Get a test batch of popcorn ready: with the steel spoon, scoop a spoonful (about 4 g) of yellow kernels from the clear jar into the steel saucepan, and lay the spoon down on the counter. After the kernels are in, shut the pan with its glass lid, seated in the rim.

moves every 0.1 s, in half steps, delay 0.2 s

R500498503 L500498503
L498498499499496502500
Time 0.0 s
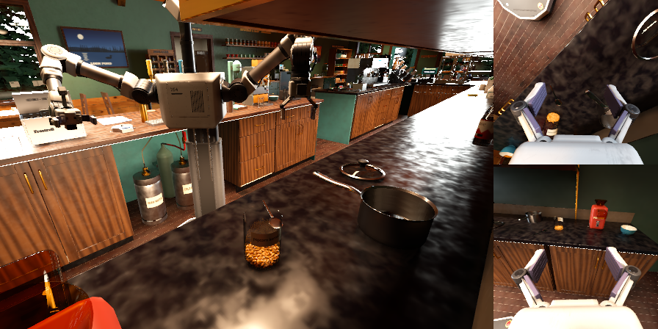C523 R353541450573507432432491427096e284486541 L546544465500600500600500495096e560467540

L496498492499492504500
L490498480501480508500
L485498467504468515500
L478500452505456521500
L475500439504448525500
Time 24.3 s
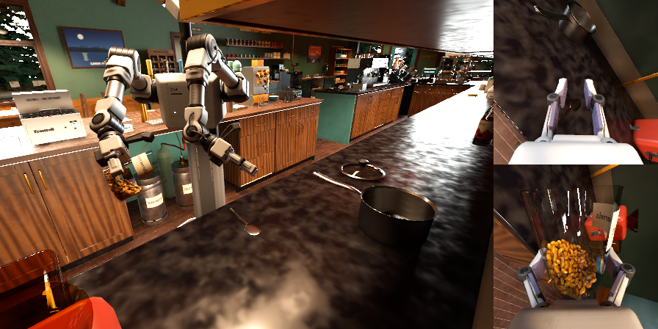C523 R425564377548550428503417445088e389492482 L501572414581543459488445418030e460484482

L467534498533548482500
L466538499533550482500
L467540498533552485500
L467544498532550487500
L471546496528548489500
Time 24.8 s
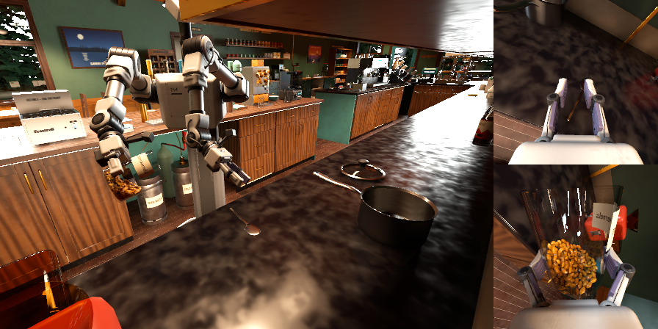C523 R425564377548550428503417445088e389492482 L493581413566546441446475420030e457485482

L476544495523542489500
L485534494516532495500
L492522497510520497500
L497510500506510499500
hold
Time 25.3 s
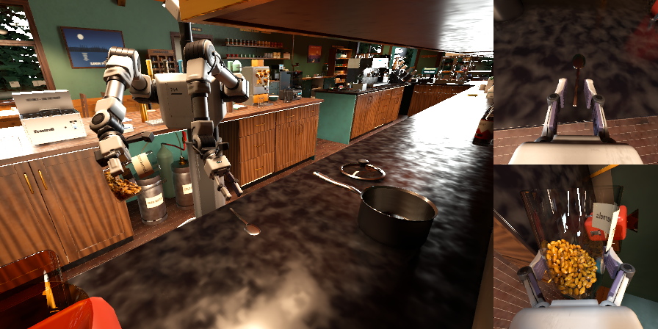C523 R425564377548550428503417445088e389492482 L487592411547555431418499443030e459489480

hold
hold
L504506495
L508518489497500500500
L513530482
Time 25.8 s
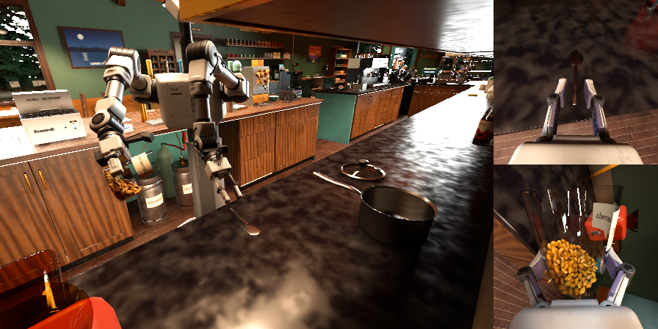C523 R425563377548550428503417445088e389492482 L486593411545556430416500446030e461489479

L513536482
L509530487
L505526496
L502518501
L499514504
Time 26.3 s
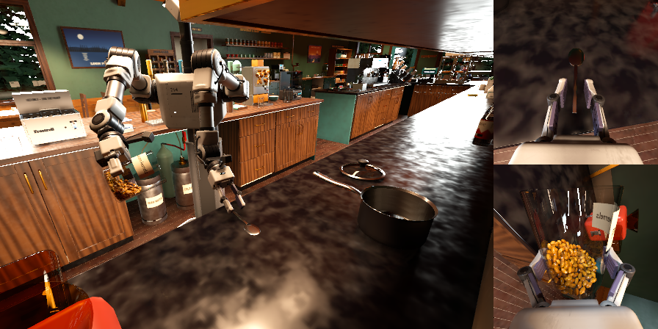C523 R425564377548550428503417445088e389492482 L489600407545556430416500446030e465496475

L498506503
hold
hold
L499502502502500501469
hold
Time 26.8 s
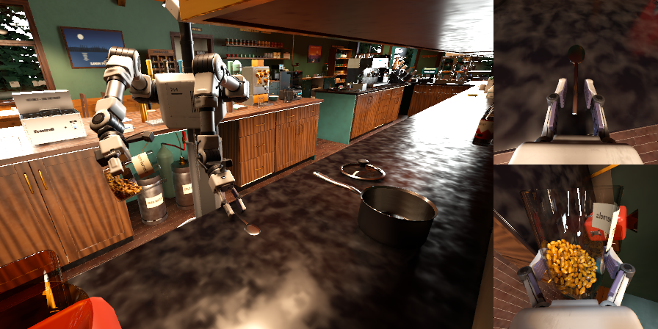C523 R425563377548550428503417445088e390492482 L489603407545555430416500446031e466499474

hold
L500502503499500502500
hold
hold
L500490503
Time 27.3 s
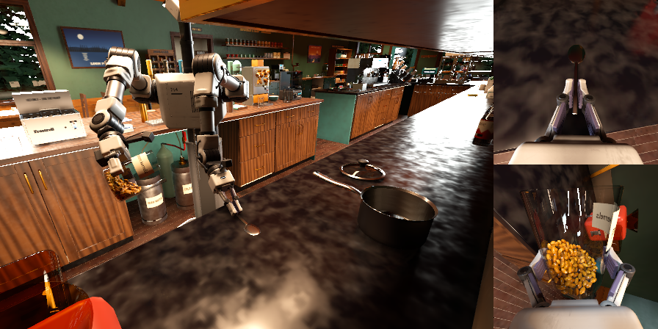C523 R425564377548550428503417445088e389493482 L489603407545555430416500446007e466499474

L500476503
L500452500499498502500
L501438498496494502500
L506432492492484504500
L512438484485474507500
